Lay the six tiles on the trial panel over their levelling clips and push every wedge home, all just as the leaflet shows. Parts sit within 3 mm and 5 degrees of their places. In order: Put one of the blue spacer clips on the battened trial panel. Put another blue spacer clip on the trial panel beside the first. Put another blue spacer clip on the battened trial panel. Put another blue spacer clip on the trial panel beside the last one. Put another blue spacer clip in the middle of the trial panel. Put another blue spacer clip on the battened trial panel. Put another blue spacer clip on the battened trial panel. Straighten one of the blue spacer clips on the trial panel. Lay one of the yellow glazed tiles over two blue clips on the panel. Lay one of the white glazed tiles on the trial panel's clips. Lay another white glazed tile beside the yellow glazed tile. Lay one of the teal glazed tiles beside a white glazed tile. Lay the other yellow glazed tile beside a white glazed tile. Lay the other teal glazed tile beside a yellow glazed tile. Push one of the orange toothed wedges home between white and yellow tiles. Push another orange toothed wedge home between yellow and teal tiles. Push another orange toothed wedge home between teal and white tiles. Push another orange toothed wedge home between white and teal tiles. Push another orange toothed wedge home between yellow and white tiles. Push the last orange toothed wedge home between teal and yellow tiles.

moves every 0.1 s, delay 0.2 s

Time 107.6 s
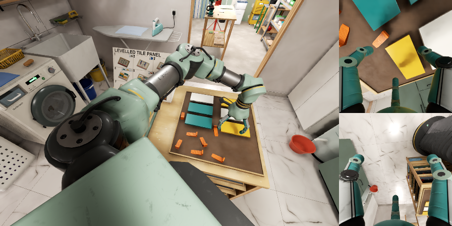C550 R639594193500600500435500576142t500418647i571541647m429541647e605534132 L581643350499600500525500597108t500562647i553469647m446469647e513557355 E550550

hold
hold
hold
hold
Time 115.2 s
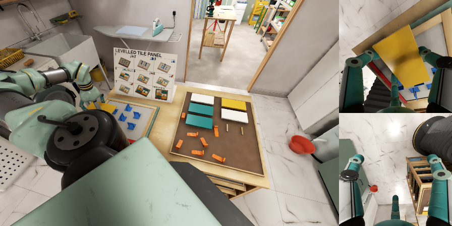C550 R640594194500600500435500576142t500418647i571541647m429541647e606534132 L397640375492600495524507597082t500561646i537477646m465476646e387556314 E550550

hold
hold
hold
hold
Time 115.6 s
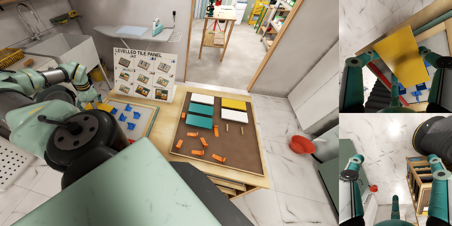C550 R640594194500600500435500576142t500418647i571541647m429541647e606533132 L394641375491599495524507597082t500562646i537477646m465476646e387556314 E550550

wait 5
L501499498
L502499498
hold
hold
hold
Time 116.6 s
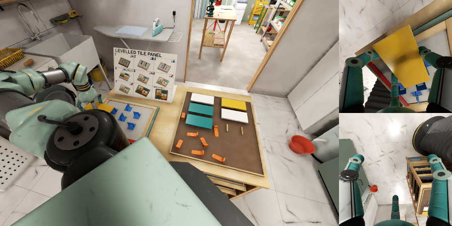C550 R640594194500600500435500576142t500418647i571541647m429541647e606534132 L394641375491599495524507597082t500562646i537477646m465476646e387556314 E550550

L500501498500499499500
L501505498
L501506499
L501504501
L500505500502500500500
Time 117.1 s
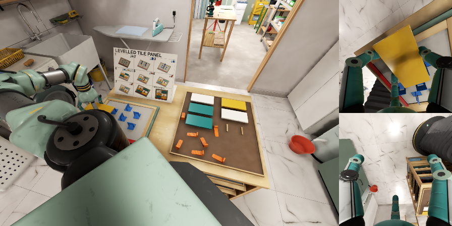C550 R640594194500600500435500576142t500418647i571541647m429541647e606533132 L394642375492600494523507597082t500562646i537477646m465476646e387557314 E550550

L499508499504500499500
L499513497505500499500
L499515497505500498500e497515491
L500513498
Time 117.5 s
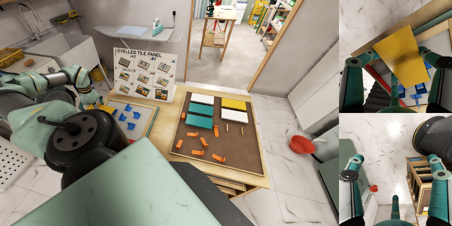C550 R640594194500600500435500576142t500418647i571541647m429541647e606533132 L395644375492600495523506597082t500562646i537477646m465476646e387558314 E550550

L500508498502500499500
L500504499
L500502499t499480499i497507499m509511497
L500501499t500493500i500504499m502505499
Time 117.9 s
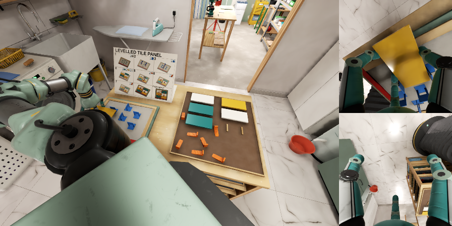C550 R640594194500600500435500576142t500418647i571541647m429541647e606533132 L395650375494600500523501597082t500562646i537477646m465476646e386562312 E550550

Lt500501500i501500500m499500500
Lt500503500i502500500m497500500
Lt500503500i503499500m496500500
Lt500503500i504498500m495499500
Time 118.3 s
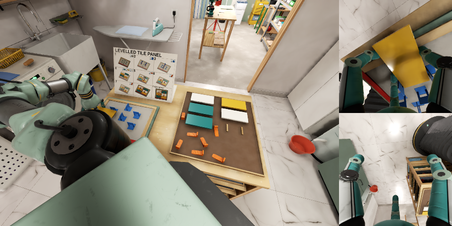C550 R640594194500600500435500576142t500418647i571541647m429541647e606533132 L394651375494600500523501597084t500562646i538477646m466475646e386562312 E550550

Lt500509500i517491500m480492500
Lt500510500i518490500m476490499
Lt500505500i515493500m483493500
L499499499t500498501
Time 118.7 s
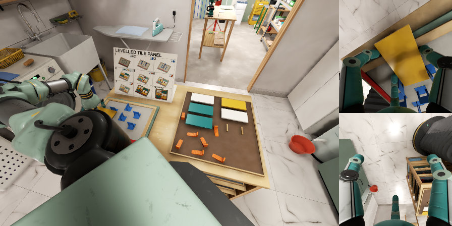C550 R640594194500600500435500576142t500418647i571541647m429541647e606533132 L395651375494600501523501597096t500568646i543474647m458473647e386562312 E550550

Lt500493501
hold
Lm501501500
hold
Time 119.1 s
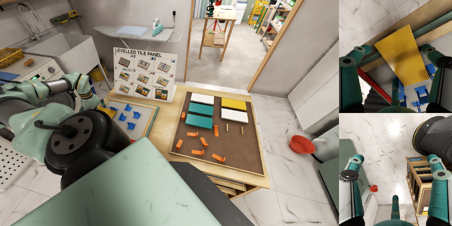C550 R640594194500600500435500576142t500418647i571541647m429541647e606533132 L394651375494600501523501597121t500571647i558467647m441466646e386562312 E550550

L499498499
L497494500500501498500
L494489500500501495500
L488488501499501492500
L484490504498500490500t500497500i497502500m504502500
L484493510497500490500t500496500i496502500
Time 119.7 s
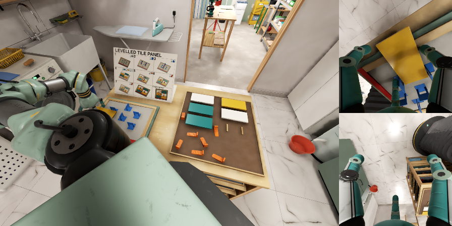C550 R640594194500600500435500576142t500418647i571541647m429541647e606533132 L393649375497600501524500597118t500568647i558467647m442466646e386562311 E550550

L490496516498500491500m503502500
L498499522t500501500i499500500m502501500
L504502524t500496501i493504501m507505501
L509503520t500499500i499500500m500501500
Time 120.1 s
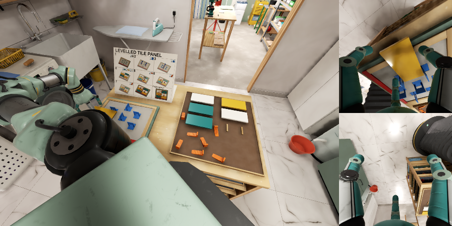C550 R640594194500600500435500576142t500418647i571541647m429541647e606533132 L389647379509600498524500597111t500564647i555469647m446468646e388562315 E550550

L510504513t500497500i495503500m504503501
L512503505t500500499i503498499m497498499
L515501500m498498500e500504499
L520499495i503498500
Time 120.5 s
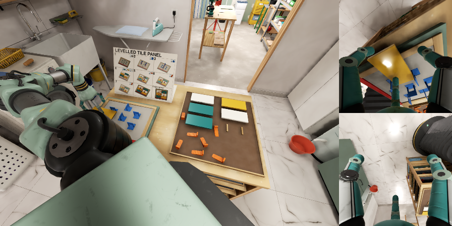C550 R640594193500600500435500576142t500418647i571541647m429541647e606533132 L392648386510599497524500597104t500562647i551470647m449471647e392563322 E550550

L523499493
L525498493
L525498493
L520498495
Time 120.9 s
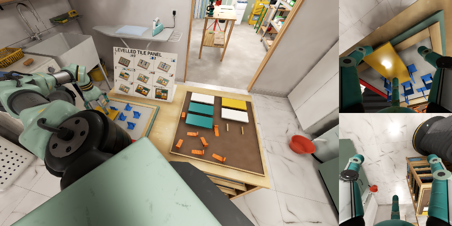C550 R640593194500600500435500576142t500418647i571541647m429541647e606533132 L398648386510599498524500597109t500562647i555468646m446469647e392564322 E550550

L515499497
L510499499i498501500
L508499499
hold
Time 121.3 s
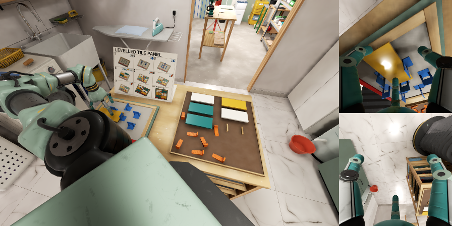C550 R640593194500600500435500576142t500418647i571541647m429541647e606533132 L406648384510600498524500597110t500562646i555468647m446469647e391563321 E550550

hold
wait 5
L499496500
L498493500
L498491500
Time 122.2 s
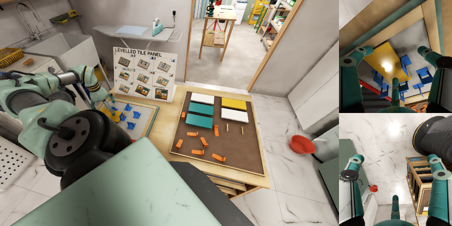C550 R640593194500600500435500576142t500418647i571541647m429541647e606533132 L408648384510599498524500597109t500562646i554469647m446469647e391563321 E550550

L499490499i501500500
L499487499
L500483499e498498497
L499480498
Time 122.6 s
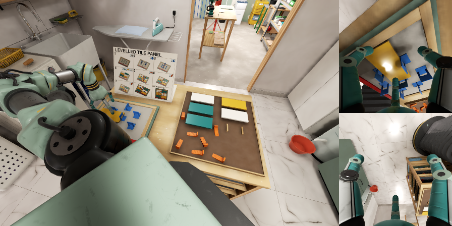C550 R640593194500600500435500576142t500418647i571541647m429541647e606533132 L407646384510599498524500597108t500562646i554469647m446469647e391562321 E550550

L500480499
L499484499
L500489499
L500494499
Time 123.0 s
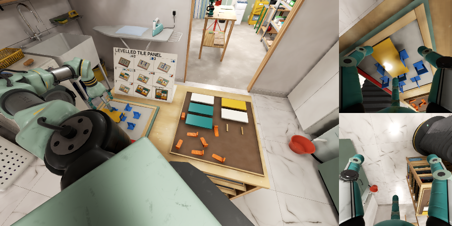C550 R640594194500600500435500576142t500418647i571541647m429541647e606533132 L407640384510599498524500597109t500562646i554469647m446469647e390561319 E550550

hold
hold
B500500499
B502498490
B504495474
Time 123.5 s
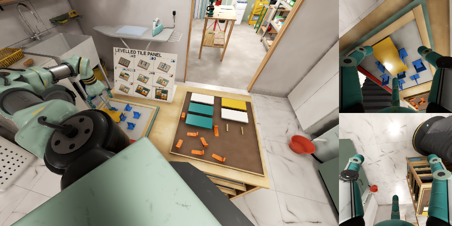C550 R640594194500600500435500576142t500418647i571541647m429541647e606533132 L407638384510599498524500597109t500562646i554469647m446469647e390559319 E550550

B507491455
B509488442
B510486435
B510486435
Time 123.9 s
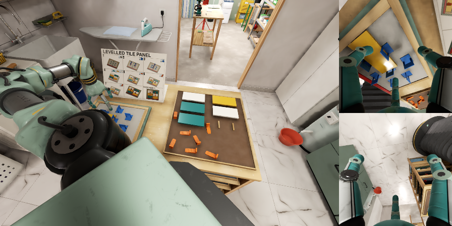C550 R641593193500600499435501576142t500418647i571541647m429541647e609533134 L408638384510599498524500597109t500562646i554469647m446469647e388560317 E550550

B509487441
B507490453
B505494471
hold
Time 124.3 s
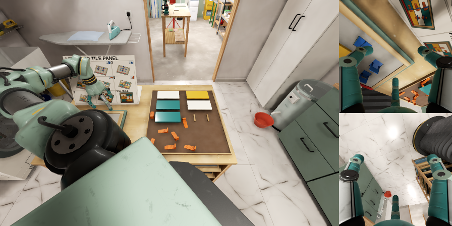C550 R640594193499600500435500576142t500418647i571541647m429541647e606533134 L407637384509600497524500597109t500562646i554469647m446469647e386559317 E550550

hold
hold
hold
hold
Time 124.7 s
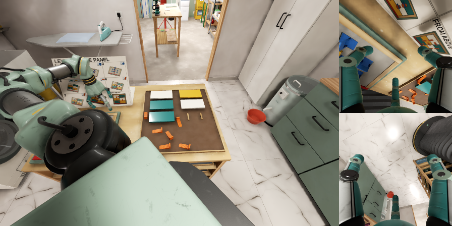C550 R640594194500600500435500576142t500418647i571541647m429541647e606534132 L407638384510600498524500597109t500562646i554469647m446469647e389559319 E550550

hold
hold
hold
hold
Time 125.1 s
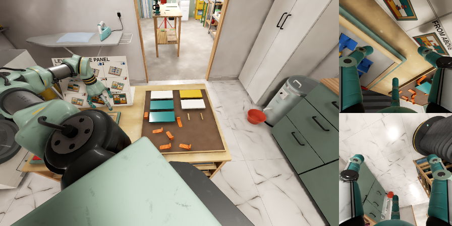C550 R640594194500600500435500576142t500418647i571541647m429541647e606533132 L407638384510599497524500597109t500562646i554469647m446469647e390559319 E550550

E501500
E514500
E540500
E567500
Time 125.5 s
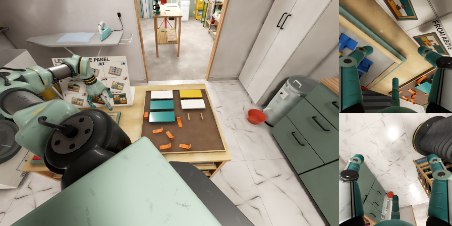C550 R640594193500600500435500576142t500418647i571541647m429541647e606533132 L408638385510599498524500597109t500562646i554469647m446469647e390560319 E550550

E581500
E572500
hold
hold
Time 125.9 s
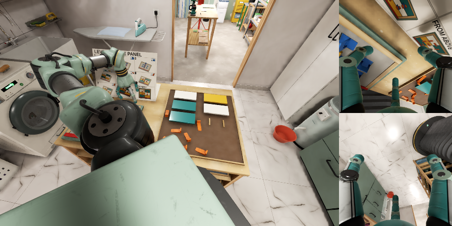C550 R629594165500600500452500588142t500418647i571541647m429541647e583533112 L442638401509599496544500590109t500562646i554469647m446469647e411560341 E562550

hold
hold
hold
hold
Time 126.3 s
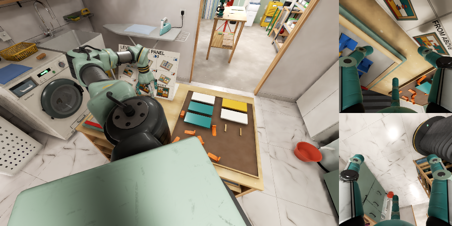C550 R617594146500600500467500594142t500418647i571541647m429541647e563533101 L470638408508599494558500582109t500562646i554469647m446469647e429560354 E571550

hold
L505499497500504500500
L513499494501508500500
L527499489502517499500
L539498484503525499500
L554498480503534499500e517497513
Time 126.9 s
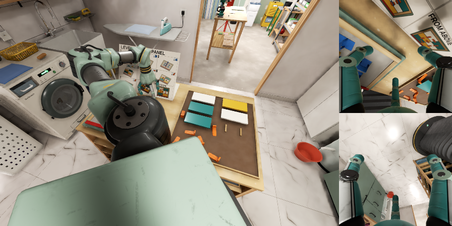C550 R617594145500600500467500594142t500418647i571541647m429541647e563533101 L473638407508600494563500578109t500562646i554469647m446469647e430559354 E571550

L564498478504540499500
L570499478504544499500
L572498478504545499500
L573498480503546499500
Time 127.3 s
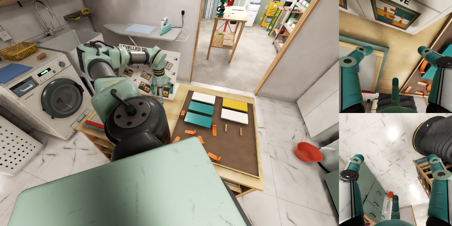C550 R617593145500600500467500594142t500418647i571541647m429541647e563533101 L490637401507600495586497550109t500562646i554469647m446469647e436557359 E571550

L573499481503546499500
L574499482503546499500
L574498483503545499500e566494520
Re501499500 L574498484503545499500e571492516
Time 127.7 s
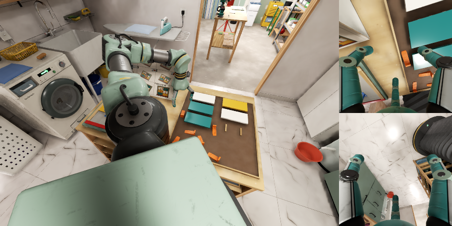C550 R617593145500600500467500594142t500418647i571541647m429541647e562533101 L516637394505600496600495494109t500562646i554469647m446469647e453555369 E571550

L574498485503545500500e575491511
L574498486503545500500e577493506
L574498486502545500500e577496500
L574498486502546500500e578497494
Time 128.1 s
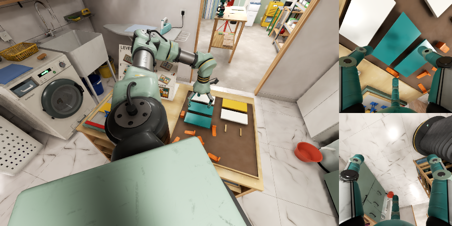C550 R617594145500600500467500594142t500418647i571541647m429541647e562534101 L547638388503600498575496434109t500562646i554469647m446469647e478553375 E571550

L574499486502546500500
L574500485502546500500
L572503485502544500500
L564510486501540500500
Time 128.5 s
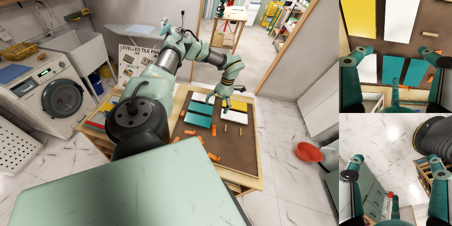C550 R616594145500600500467500594142t500418647i571541647m429541647e562534101 L575638383501600499527498404109t500562646i554469647m446469647e506551373 E571550

L553516488501534500500
L537518491501525500500
L524514494501516499500
L510508497501508499500
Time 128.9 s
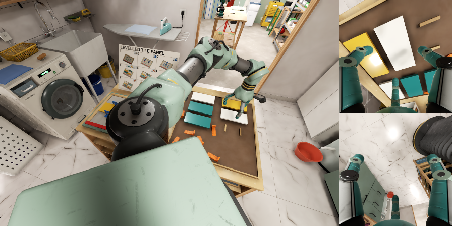C550 R616594145500600500467500594142t500418647i571541647m429541647e561534101 L595641379500600499483499401109t500562646i554469647m446469647e531556364 E571550

hold
hold
hold
L499498500
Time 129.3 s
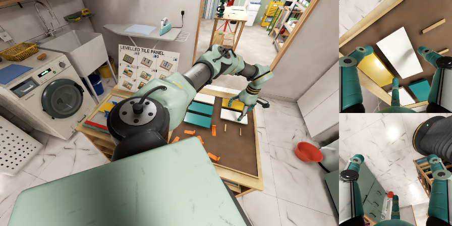C550 R616594145500600500467500594142t500418647i571541647m429541647e561534100 L602645377500600500468500405109t500562646i554469647m446469647e539560359 E571550

hold
hold
hold
hold
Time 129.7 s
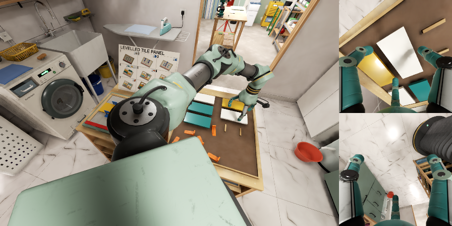C550 R616594145500600500467500594142t500418647i571541647m429541647e561534101 L602645378500600500469500405109t500562646i554469647m446469647e539560359 E571550

hold
L498499500
L497499501
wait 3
L498506500
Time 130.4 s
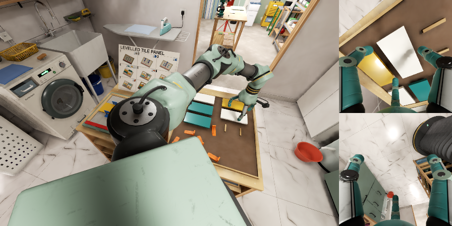C550 R616594145500600500467500594142t500418647i571541647m429541647e561534101 L602645378500600500469500405109t500562646i554469647m446469647e538560359 E571550

L498514501499501500500
L498519501
L498517501t500496500i496502500m503502500
L498512500t500495500i495502500m504502500
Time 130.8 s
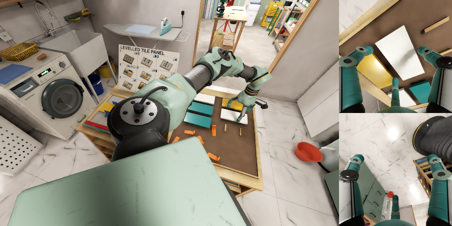C550 R616594145500600500467500594142t500418647i571541647m429541647e561534101 L602649378500600500468500405109t500562646i554469647m446469647e539561359 E571550

L498507499m504502500
L499503500t500501500i495502500m504503500
L499503500i496503500m504503500
Li496503500
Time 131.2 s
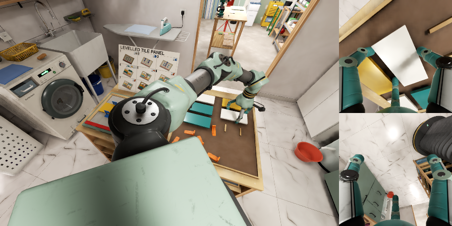C550 R616594145500600500467500594142t500418647i571541647m429541647e561534101 L602653378500600499468499405102t500560646i550470646m450470647e540565357 E571550

L498501499i496503500m500501500
L498500499i496503500m499500500
Li496503500
Lt500494500i496503500m505503500
